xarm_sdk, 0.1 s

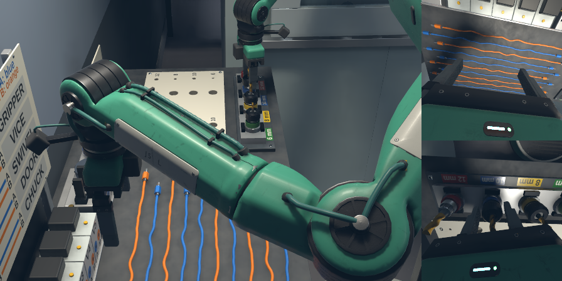R 377 -417 938, 0 1 -100, -23 97 1, 47. L 619 296 1118, 0 0 -100, 0 -100 0, 110. Base. Camera 456 890 1676, 2 -81 -59, -100 -1 -2
right.set_servo_cartesian([377.2, -417.2, 937.7, 179.5, 0.0, -166.7])
right.set_gripper_position(362)
left.set_servo_cartesian([619.0, 295.5, 1117.5, -180.0, 0.1, 0.0])
left.set_gripper_position(850)
base.move(0.0, 0.0, 0.0)

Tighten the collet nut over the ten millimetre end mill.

right.set_servo_cartesian([377.4, -417.4, 937.7, 179.5, -0.1, -167.1])
right.set_gripper_position(192)
left.set_servo_cartesian([618.9, 295.6, 1117.5, -180.0, 0.1, 0.0])
